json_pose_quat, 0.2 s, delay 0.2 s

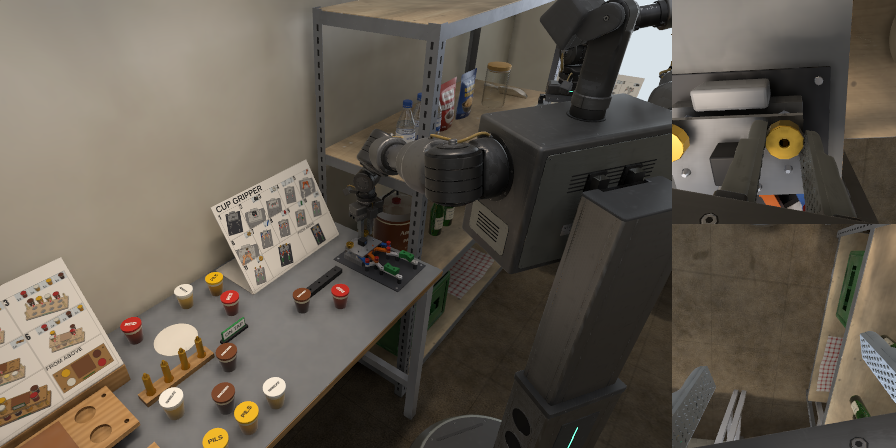R 398 -301 477, 0 0 -100, 63 78 0, 110. L 639 193 67, 0 0 -100, 26 -97 -1, 26. Base. Camera -587 714 983, 79 -27 -55, -33 -95 -1
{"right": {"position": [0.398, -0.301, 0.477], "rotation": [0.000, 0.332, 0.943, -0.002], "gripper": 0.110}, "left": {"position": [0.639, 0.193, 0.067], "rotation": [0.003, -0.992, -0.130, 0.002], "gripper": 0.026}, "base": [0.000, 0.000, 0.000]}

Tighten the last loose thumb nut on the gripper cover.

{"right": {"position": [0.399, -0.301, 0.477]}, "left": {"position": [0.641, 0.193, 0.067], "rotation": [0.003, -0.999, 0.033, 0.002], "gripper": 0.041}}
